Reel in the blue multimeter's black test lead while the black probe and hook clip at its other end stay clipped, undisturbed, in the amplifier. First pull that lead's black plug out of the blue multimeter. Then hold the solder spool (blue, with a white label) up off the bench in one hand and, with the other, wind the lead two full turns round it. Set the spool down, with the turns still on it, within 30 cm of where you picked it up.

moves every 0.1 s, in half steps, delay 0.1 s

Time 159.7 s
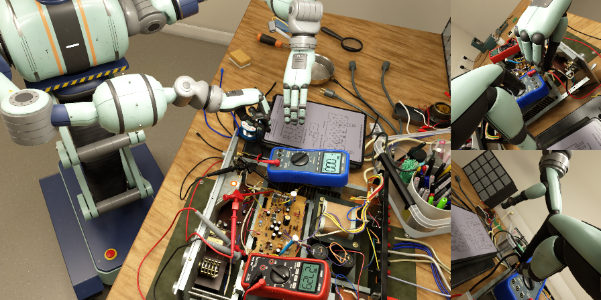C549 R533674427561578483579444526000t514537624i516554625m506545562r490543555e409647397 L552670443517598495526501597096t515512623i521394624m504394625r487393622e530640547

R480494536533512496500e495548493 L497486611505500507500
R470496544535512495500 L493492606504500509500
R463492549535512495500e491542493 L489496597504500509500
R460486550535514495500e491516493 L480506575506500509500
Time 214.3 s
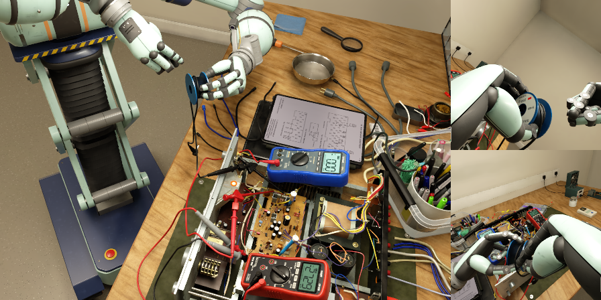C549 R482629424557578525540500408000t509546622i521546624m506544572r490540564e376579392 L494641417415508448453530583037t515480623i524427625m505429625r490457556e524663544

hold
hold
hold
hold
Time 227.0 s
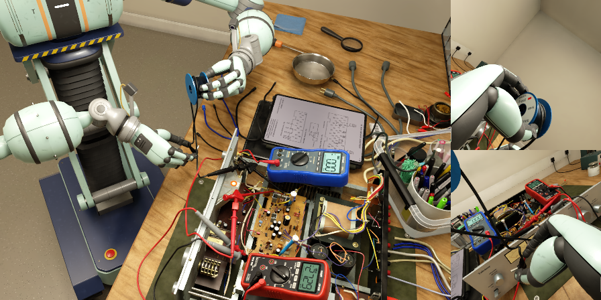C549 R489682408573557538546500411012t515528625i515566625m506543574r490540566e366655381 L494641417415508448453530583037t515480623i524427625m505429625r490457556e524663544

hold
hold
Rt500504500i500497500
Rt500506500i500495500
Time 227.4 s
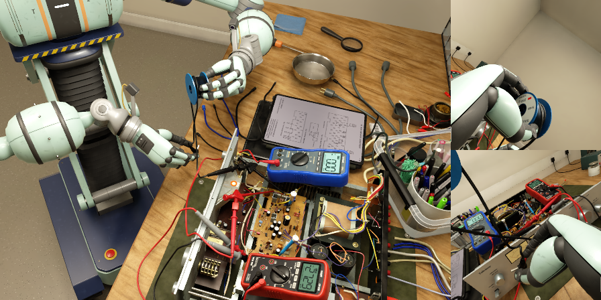C549 R489682409573557538546500411012t515528625i515566625m506543574r490540566e367656381 L494641417415508448453530583037t515480623i524427625m505429625r490457556e524663544

Rt500506500
Rt500505500i501494500
Rt500505500i501495500
Rt500505500i501495500
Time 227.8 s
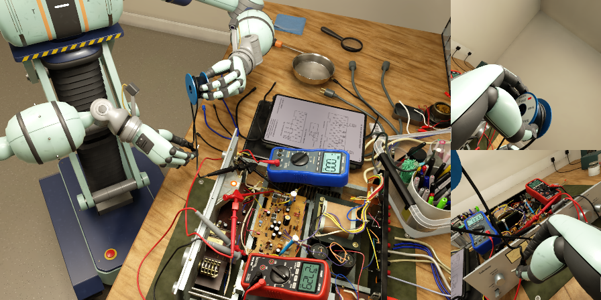C549 R489682409573557538546500411003t515534625i516560626m506543574r490540566e367656381 L494641417415508448453530583037t515480623i524427625m505429625r490457556e524663544

Rt500503499i500497499
Rt502519492i503480491m500500498r500501498
Rt504534482i507466481m500500497r500500497
Rt506542475i509460474
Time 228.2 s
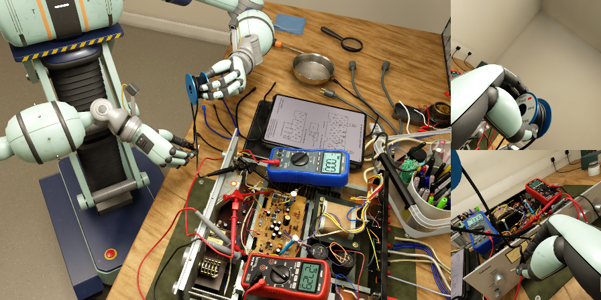C549 R489682409573557538546500411000t516538624i516556625m506544573r490540565e367656381 L494641417415508448453530583037t515480623i524427625m505429625r490457556e524663544

Rt505539476i509462475m500500497r500500497
Rm500500497r500500497
Rt504538477m500500497
Ri509461474m500500497r500500497
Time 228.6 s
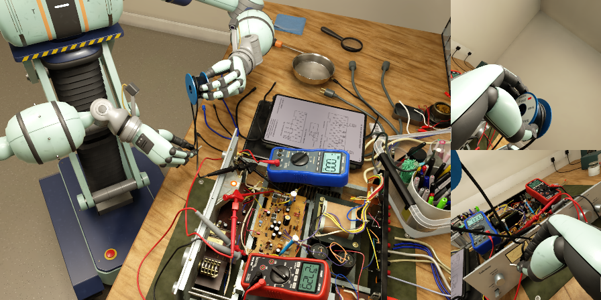C549 R489682409573557538546500411000t517540623i516556625m506544570r490540562e367656381 L494641417415508448453530583037t515480623i524427625m505429625r490457556e524663544

Rt504537478m500500497
hold
Rm500500497r500501498
hold
hold
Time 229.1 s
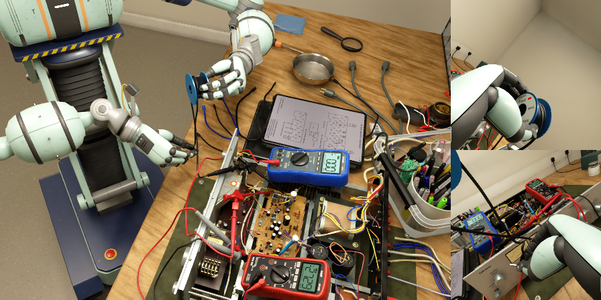C549 R489682409573557538546500411000t517540623i516556625m507544565r490541558e367656381 L494641417415508448453530583037t515480623i524427625m505429625r490457556e524663544

Rm500501498r500501498
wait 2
R491496516497500503500
R484494530497500508500
R477488546496500510500
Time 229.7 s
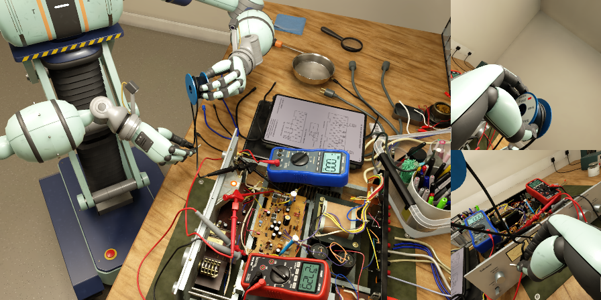C549 R488681411572559537546500411000t517540623i516556625m507545563r490542556e367655381 L494641417415508448453530583037t515480623i524427625m505429625r490457556e524663544

R472482554493500514500
R469478557491502516500
R470472555493502516500
R474464553493500516500
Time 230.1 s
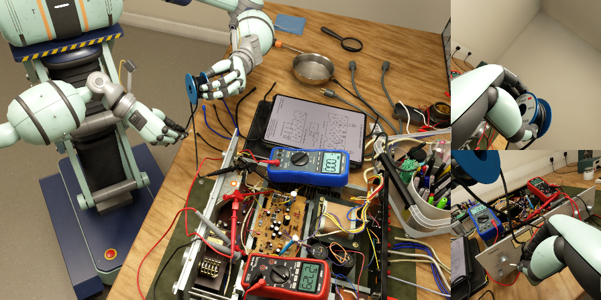C549 R481677422565568533544500410000t517540623i516556625m507545563r490542556e373651381 L494641417415508448453530583037t515480623i524427625m505429625r490457556e524663544

R476454553491500516500
R481446549492502518500
R485440545492502518500
R491436538490502519500
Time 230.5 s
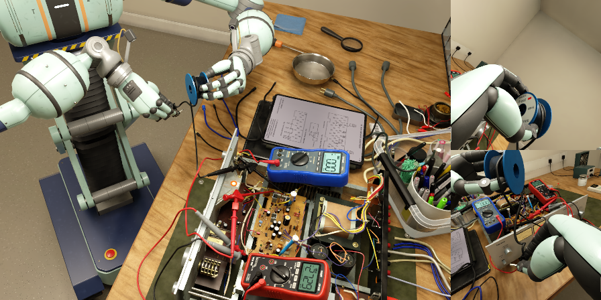C549 R476667432556578528544501410000t517540623i516556625m507545563r490542556e384639382 L494641417415508448453530583037t515480623i524427625m505429625r490457556e524663544

R495430530490502519500t503537478r500501500
R497426520490502519500
R500424511491502521500e525416514
R503426501491502521500e509396512
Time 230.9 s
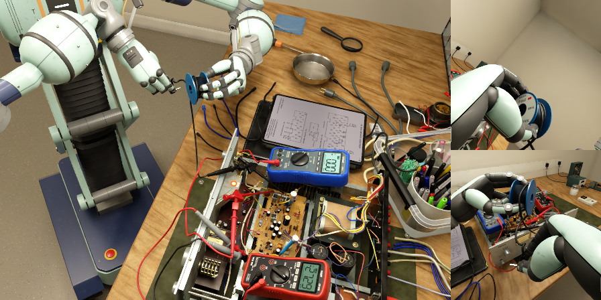C549 R475654436546586522542500409000t516540623i516556625m507545563r490543556e393627385 L494641417415508448453530583037t515480623i524427625m505429625r490457556e524663544

R507426491491502521500e497390514
R508432482491502521500e496416517
R510442477490502519500e491434514
R515448468493502516500e485442510
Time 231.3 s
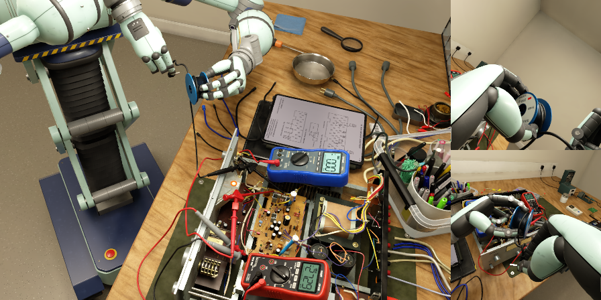C549 R477640433532594515541500409000t516540623i516556625m507545563r490543556e395604390 L494641417415508448453530583037t515480623i524427625m505429625r490457556e524663544

R517452461494502511500e488462507
R514462464496500506500
R509476475
R506488487
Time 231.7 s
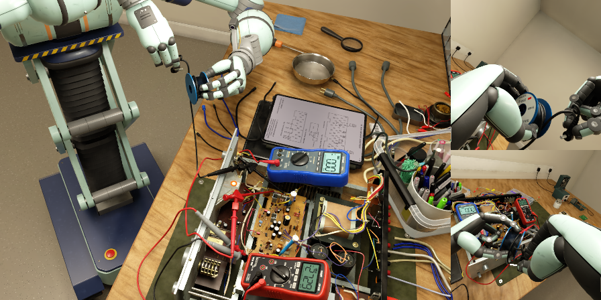C549 R480631425525596511540500408000t516540623i516556625m507545563r490543556e394594393 L494641417415508448453530583037t515480623i524427625m505429625r490457556e524663544

R501494497
hold
hold
R494514500500502500500 L496514506501500497500
R488532496499504498500 L493532505502500495500
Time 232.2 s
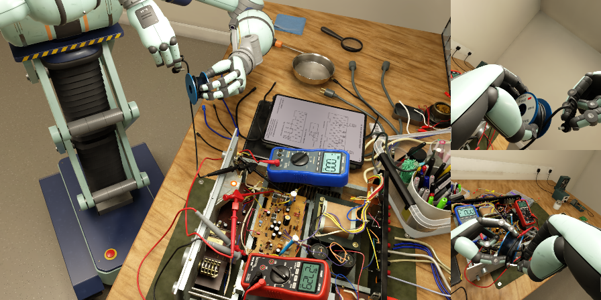C549 R481630424525596511540500408000t516540623i516556625m507545563r490543556e393593393 L494641417415508448453530583037t515480623i524427625m505429625r490457556e524663544

R482554492500504496500 L489556500505500491500
R478570489502502495500 L484572498507500486500
R477578485502502495500 L481580497508500482500
R476580484502502495500 L484582498509500479500
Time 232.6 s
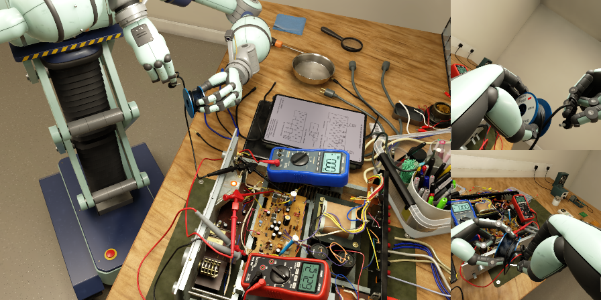C549 R478641421528595511538499408000t516540623i516556625m507545563r490543556e391599389 L492653416415515449455530584037t515480623i524427625m505429625r490457556e522666544

R479580485502502495500t502536478i509461473 L487580499510500477500e509500479
R479580485502502495500 L487576499510498472500e516486476
R481574484502504495500 L488570498512498470500e521476472
R483568485502504493500 L491564499513500469500e528466467
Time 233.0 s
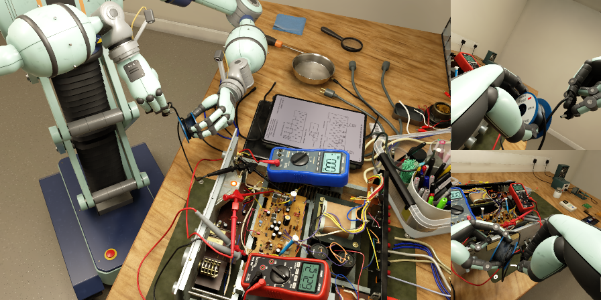C549 R474659417532594512536500407000t516540623i516556625m507545563r490543556e386610383 L489672415420533451460531586037t515480623i524427625m505429625r490457556e523665543

R489560487502502493500 L496552501513500469500
R492552490502502495500 L501542504513500469500
R496538491502502495500 L501530504512500471500e521468466
R497530493500502496500 L499522503511500474500e506502472
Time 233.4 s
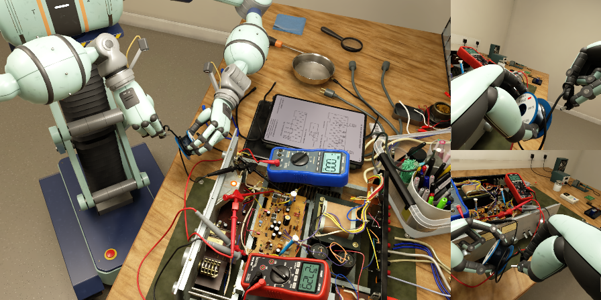C549 R471674413537592513534500406000t515540623i516556625m507545563r490543556e381622380 L488686415431558456468530590037t515480623i524427625m505429625r490457556e530651538

R498528494 L498520501511500474500e497528475
R500530494501502497500 L500520500512498471500
R500532494502502495500 L502520499512498470500
R500532496500502496500 L502518499512498470500
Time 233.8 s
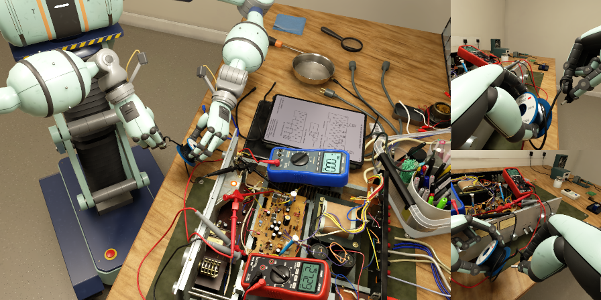C549 R472680411540591513533500406000t515540623i516556625m507545563r490543556e380627379 L490691415445574462474528592037t516480623i524427625m505429625r490457556e530655536

R499534498500502496500 L500516500513500469500
R502532499500502496500 L502516499513500467500
R503532501502502495500 L502518499513500467500
R503534501502502495500 L499518498513500469500
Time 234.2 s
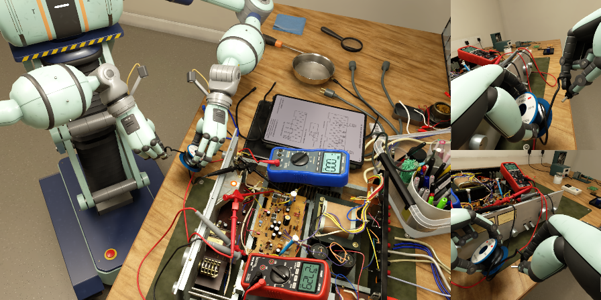C549 R472687410542590513532499405000t514540623i516556625m507545563r490543556e379631379 L491696414461587469479525595037t516480623i524427625m505429625r490457556e529658533

R500536500500504496500 L497518499513500469500
R500536500500504496500t507536479 L496518500512500470500
R501536502502502495500 L493520498512500470500
R501534502502502495500t515535480i507467477 L493520498513500469500
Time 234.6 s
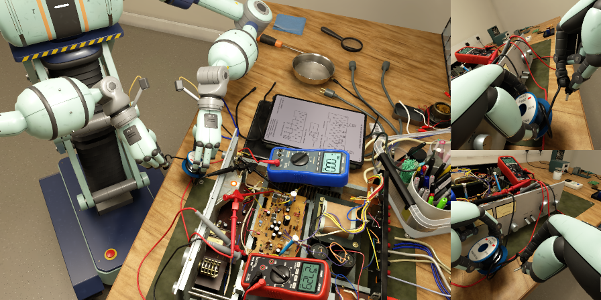C549 R473695409546588514530499404000t505543621i517552623m507545563r490543556e379638380 L492701414483596478485520597037t516480623i524427625m505429625r490457556e528662526

R500536500502502495500t516525485i503487492 L492520497513498469500
R500538500502502495500t515521488i501492496 L491522495513500469500
R498538501502502493500t511513493i500499501m500498500 L488526496511500474500
R493536498501504491500t507504499i499506505m500498499r500501499 L487528494505500485500
